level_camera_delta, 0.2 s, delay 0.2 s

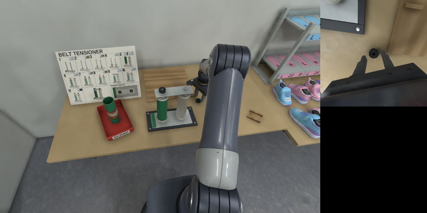R 232 691 625, 1 100 0, -55 1 84, 44. Base. Head -8 51. Camera 729, 0 78 63, 100 0 0

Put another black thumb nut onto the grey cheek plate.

R500517501500500500500 B500500500 E499500
